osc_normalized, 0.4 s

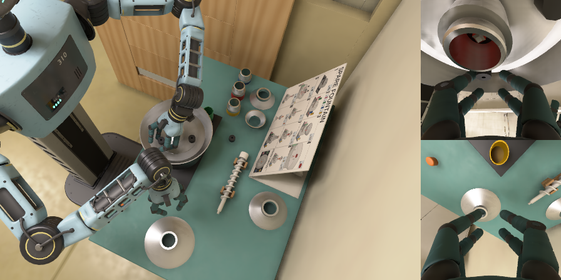R 482 -128 172, 17 -17 -97, 72 70 1, 29, tips 18 -22 131, 19 23 131, -19 22 131, -19 -22 131. L 348 42 149, -30 -50 -81, 86 -50 0, 34, tips 19 21 131, 19 -29 133, -19 -20 131, -19 21 131. Base. Camera 672 -285 1143, -16 38 -91, 91 42 1

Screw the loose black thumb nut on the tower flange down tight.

[0.005, 0.004, -0.002, 0.000, 0.000, 0.000, 0.49, 0.000, 0.000, 0.000, 0.000, 0.000, 0.000, 0.000, 0.000, 0.000, 0.000, 0.000, 0.000, -0.141, 0.094, -0.005, 0.000, 0.000, 0.000, 0.57, 0.000, 0.000, 0.000, 0.000, 0.006, -0.002, 0.000, 0.000, 0.000, 0.000, 0.000, 0.000, 0.000, 0.000, 0.000]
